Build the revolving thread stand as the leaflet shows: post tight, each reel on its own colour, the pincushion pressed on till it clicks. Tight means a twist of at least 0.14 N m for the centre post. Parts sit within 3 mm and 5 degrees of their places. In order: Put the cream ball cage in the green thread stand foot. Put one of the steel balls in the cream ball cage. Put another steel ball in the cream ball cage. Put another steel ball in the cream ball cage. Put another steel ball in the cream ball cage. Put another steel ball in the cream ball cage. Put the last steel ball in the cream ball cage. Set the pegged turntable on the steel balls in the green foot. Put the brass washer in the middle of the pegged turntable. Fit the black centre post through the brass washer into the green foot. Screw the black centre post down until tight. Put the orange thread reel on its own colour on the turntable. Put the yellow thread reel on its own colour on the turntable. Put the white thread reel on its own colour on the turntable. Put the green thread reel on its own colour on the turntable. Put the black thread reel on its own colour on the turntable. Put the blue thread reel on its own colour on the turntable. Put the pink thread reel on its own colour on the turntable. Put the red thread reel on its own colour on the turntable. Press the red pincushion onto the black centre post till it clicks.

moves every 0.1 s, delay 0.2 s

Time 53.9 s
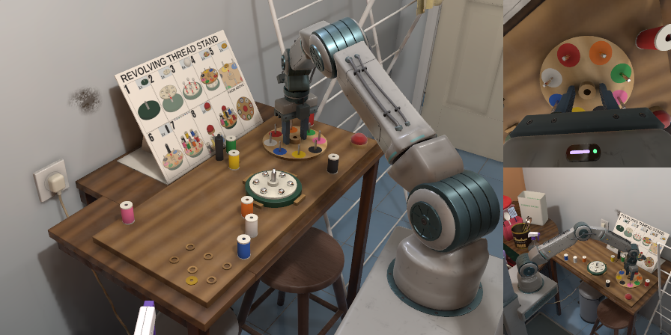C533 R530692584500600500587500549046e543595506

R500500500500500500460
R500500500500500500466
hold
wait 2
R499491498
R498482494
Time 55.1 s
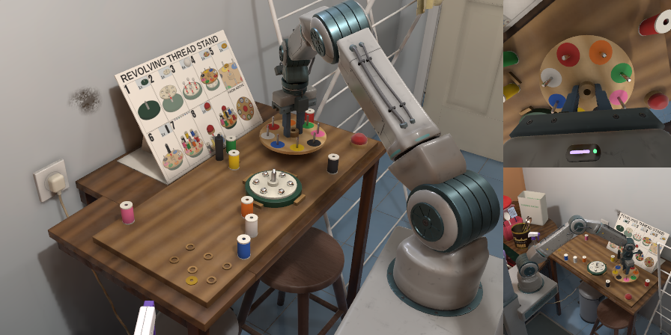C533 R527681575500600500587500549029e542585500

R486482453499497500500
R486484453500497500500
R486486452500497500500
R485490452499497500500
R486494453499497500500
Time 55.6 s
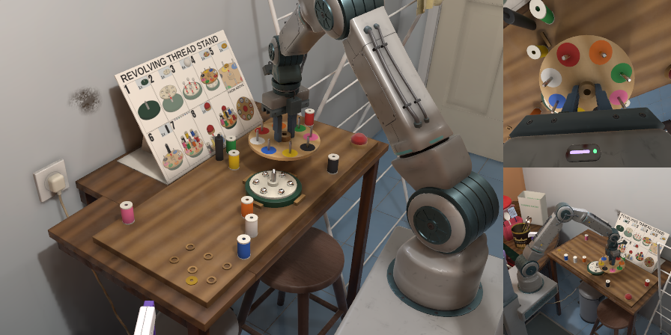C533 R520672552500600501584500554029e541566481

R488501460
R490507468500498500500e495494483
R494511481
R497511492
R500507498
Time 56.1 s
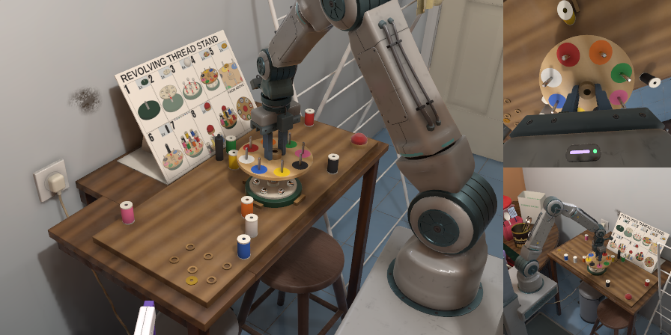C533 R513671528500600500581500558029e541557466

R500502500
hold
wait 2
R500500500
R500502500
R500503500
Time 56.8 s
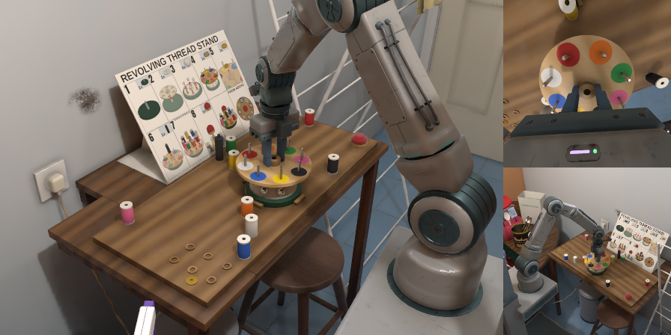C533 R513674527500600500581500558029e540558466

R500503500
R500503500
R500504500
R501504500
R501504500
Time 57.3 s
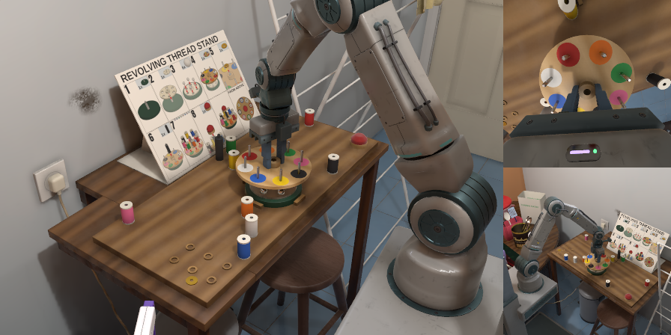C533 R513676527500600500581500558029e540559467

R500505500
R500505500
R500504500
R500504500
R500506500
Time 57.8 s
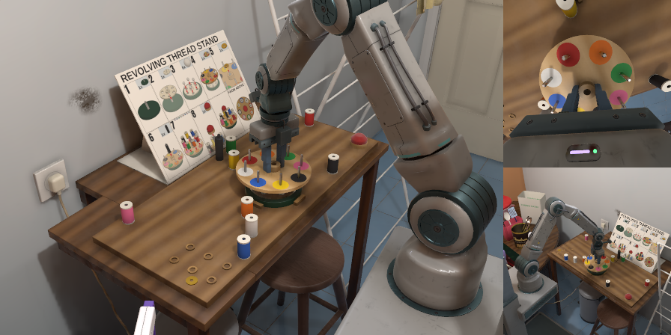C533 R513678527500600500581500558029e539560468

R500505500
R500504500
R500504500
R500505500
R500505500
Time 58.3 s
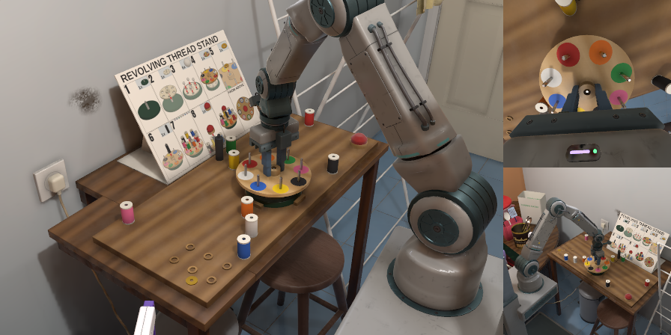C533 R513681527500600500581500558029e538561469

R500504500
R500503500
R500502500
R500501500
hold
